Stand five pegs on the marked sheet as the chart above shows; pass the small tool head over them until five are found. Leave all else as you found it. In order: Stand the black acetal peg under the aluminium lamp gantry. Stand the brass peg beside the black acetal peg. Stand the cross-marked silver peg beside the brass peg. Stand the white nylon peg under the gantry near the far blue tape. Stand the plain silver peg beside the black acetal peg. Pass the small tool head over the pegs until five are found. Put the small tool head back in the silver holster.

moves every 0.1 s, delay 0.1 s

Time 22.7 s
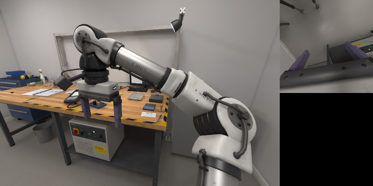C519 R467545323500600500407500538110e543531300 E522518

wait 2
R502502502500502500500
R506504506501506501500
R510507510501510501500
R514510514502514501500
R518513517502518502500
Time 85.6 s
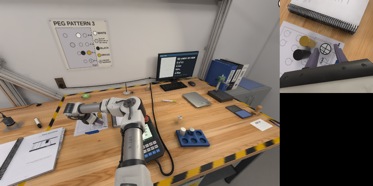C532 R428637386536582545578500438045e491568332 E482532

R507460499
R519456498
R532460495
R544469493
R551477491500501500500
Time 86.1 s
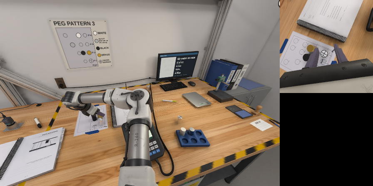C532 R434620385536582545578500438045e500557330 E482532

R554482491
R554483491
R555484490500500500500
R555484490
R554484491e548493472
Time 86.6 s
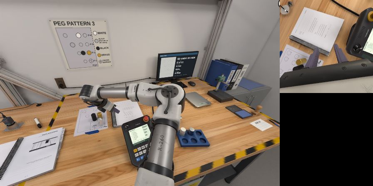C532 R463608380536582545578500438045e526548320 E482532

R554485491e548507473
R555489491e547511471
R556493491
R556496490501500500500
R556499490
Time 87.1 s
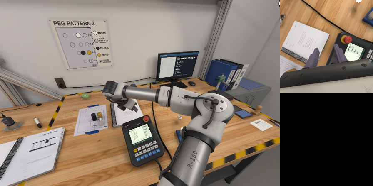C532 R491601375536582545578500438045e550549305 E482532

R557500490
R557500490
R556502490
R555505490
R555509491500501500500
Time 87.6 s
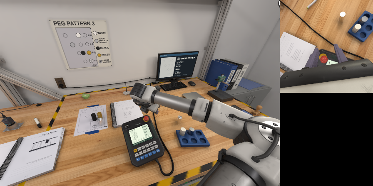C532 R521601369535582545578500438045e568551282 E482532

R554512491
R554515491
R553517491
R552520491
R549522492
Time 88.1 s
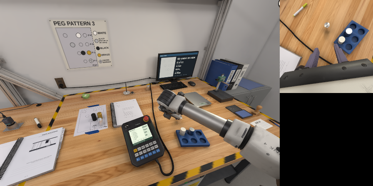C532 R546607365536582545578500437045e578558262 E482532

R539527493
R527530495501500500500
R514527498
R506520499
R500510500
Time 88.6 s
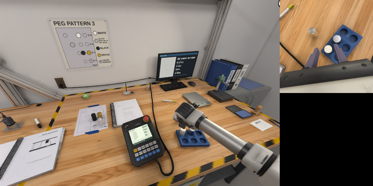C532 R567622361536582545578500437045e581567251 E482532

hold
R499500500
hold
R500502500
R500508500
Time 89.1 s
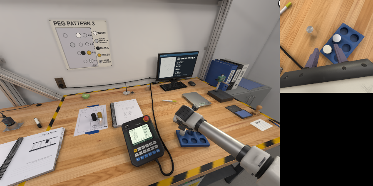C532 R567624361536582545578500437045e581569251 E482532

R500515501
R500522502
R500526502
R500523502499499500500
R500516501
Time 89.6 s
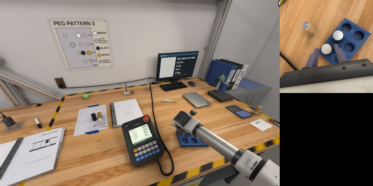C532 R567634361536582545578500437045e582574252 E482532

R500508500
hold
R500500500
R500500500500500500460
R500500500500500500460
R500500500500500500460
hold
